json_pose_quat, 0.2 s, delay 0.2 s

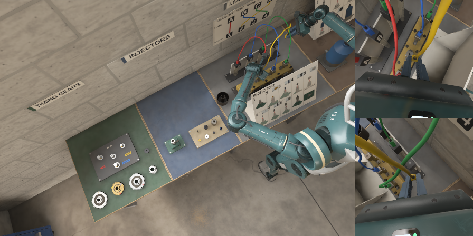R 660 -177 228, 24 46 -85, 88 -47 -1, 14. L 531 85 221, 12 -49 -86, -96 -26 2, 14. Base. Camera 92 653 1535, 31 -1 -95, -44 -88 -14
{"right": {"position": [0.660, -0.177, 0.228], "rotation": [0.143, -0.826, -0.495, -0.230], "gripper": 0.014}, "left": {"position": [0.531, 0.085, 0.221], "rotation": [0.164, 0.769, -0.584, 0.203], "gripper": 0.014}, "base": [0.000, 0.000, 0.000]}

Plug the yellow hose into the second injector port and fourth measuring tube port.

{"right": {"position": [0.676, -0.134, 0.224], "rotation": [0.142, -0.826, -0.494, -0.231], "gripper": 0.000}, "left": {"position": [0.542, 0.073, 0.174], "rotation": [0.164, 0.770, -0.582, 0.203], "gripper": 0.000}}
